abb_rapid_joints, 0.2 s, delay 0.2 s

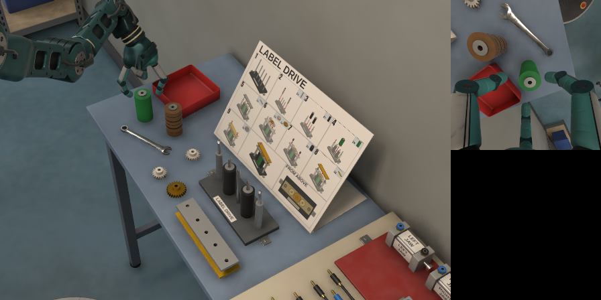R joints -39 42 47 -40 -94 -83, 515 266 120, 0 0 -100, -52 86 0, 74, tips 0 -45 152, 40 23 152, -39 22 152. Torso joints 839. Base. Camera -37 -922 1263, 39 56 -74, 82 -57 1
MoveAbsJ [-39.4,41.8,46.8,-39.8,-94.2,-82.7], vmax, fine, tool0;
g_MoveTo 73.6;
Set_thumb [0.0,-44.9,152.1];
Set_index [39.6,22.8,152.3];
Set_middle [-38.7,22.4,152.3];
Set_torso [838.6];
Set_base [0.0,0.0,0.0];

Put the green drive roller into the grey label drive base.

MoveAbsJ [-39.4,42.2,39.5,-40.2,-85.6,-82.4], vmax, fine, tool0;
g_MoveTo 73.8;
Set_thumb [0.0,-45.0,152.1];
Set_index [39.7,23.3,152.2];
Set_middle [-39.0,22.4,152.3];
Set_base [0.2,0.0,0.0];
